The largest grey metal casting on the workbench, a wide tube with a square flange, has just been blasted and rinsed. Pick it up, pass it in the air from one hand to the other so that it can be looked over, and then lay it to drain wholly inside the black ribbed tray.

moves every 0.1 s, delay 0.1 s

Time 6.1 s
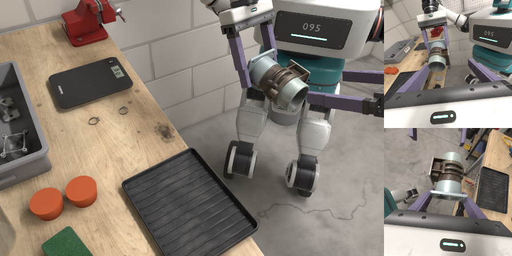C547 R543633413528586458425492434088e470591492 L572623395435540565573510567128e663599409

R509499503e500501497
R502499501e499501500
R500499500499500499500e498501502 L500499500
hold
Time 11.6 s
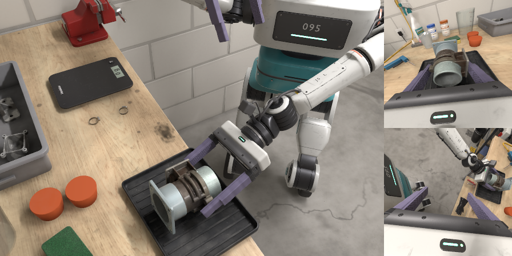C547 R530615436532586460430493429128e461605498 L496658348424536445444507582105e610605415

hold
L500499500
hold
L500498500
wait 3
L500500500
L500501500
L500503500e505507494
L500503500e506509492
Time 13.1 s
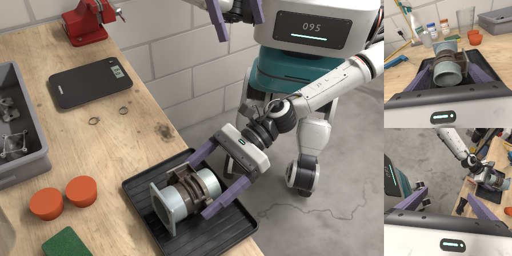C547 R530615436532586460430493429128e461605498 L497660348424536445444508582105e612609412

L500507500
L500508501
L500500500500500499500
hold
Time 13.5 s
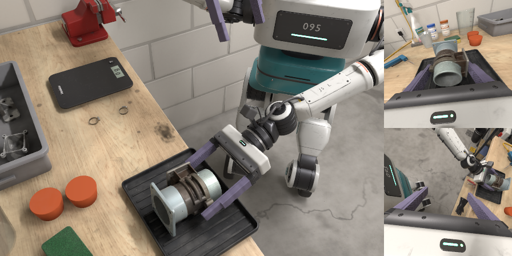C547 R530615437532586459430493429128e461605498 L497660348424534445444506582105e614612410

hold
hold
L500501500
hold
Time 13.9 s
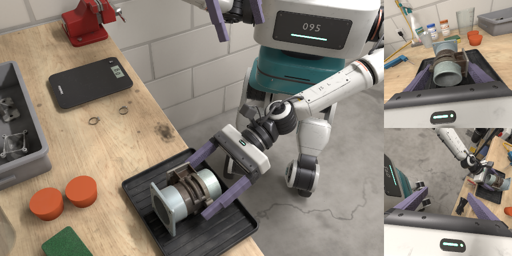C547 R530615436532586460430493429128e461605498 L497660348424534445444507582105e614611410

L500501500501500499523
hold
L500501501
hold
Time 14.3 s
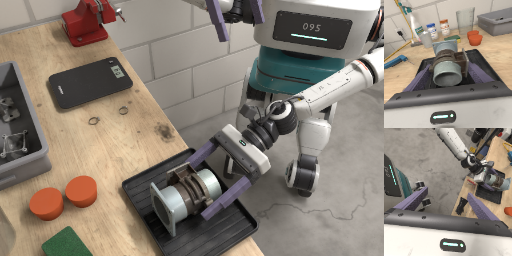C547 R530615437532586459430493429128e461605498 L497660347424535445444507583105e613611411

hold
hold
hold
hold
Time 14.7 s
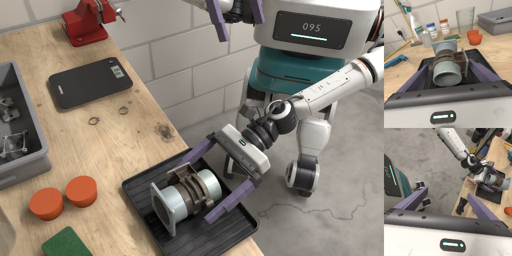C547 R530615437532586460430493429128e461605498 L497660348424536445444507583128e613610411

hold
hold
L499501500
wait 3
L507496505
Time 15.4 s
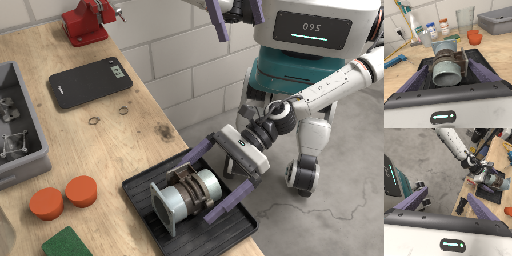C547 R530615437532586460430493429128e461605498 L496660348424536445444507583128e613610411

L515491511
L524480517
L528471521
L528464520
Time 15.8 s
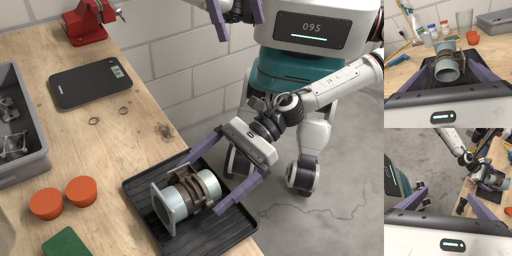C547 R530615436532586460430493429128e461605498 L502656352424535445444507582128e621605410

L524463517
L518472512500500499500
L511483508
L505493504
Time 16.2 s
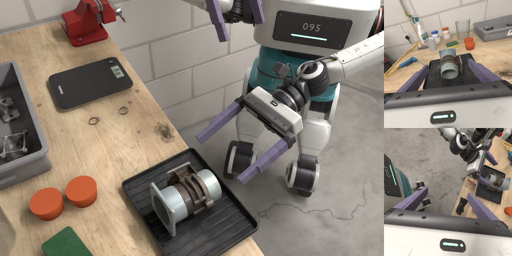C547 R530615437532586460430493429128e461605498 L513641360424535445444507582128e632590415

hold
hold
hold
hold
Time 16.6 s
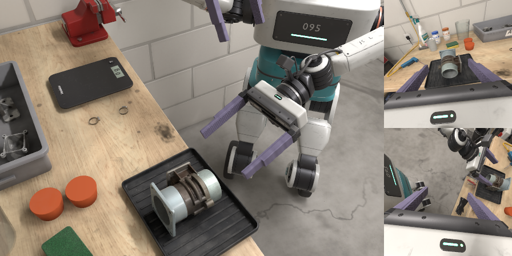C547 R530615436532586460430493429128e461605498 L514640361424536445444508582128e633588416

hold
hold
hold
hold
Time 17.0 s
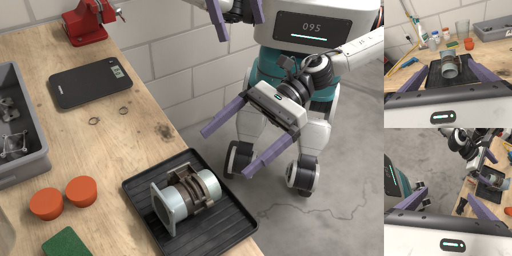C547 R530615437532586460430493429128e461605498 L514640361424536445444508582128e633588416

hold
hold
hold
hold
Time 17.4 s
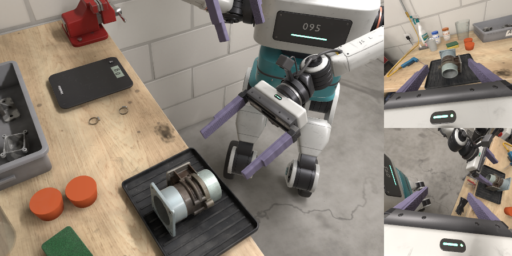C547 R530615437532586459430493429128e461605498 L514640361424536445444508582128e633588416

done
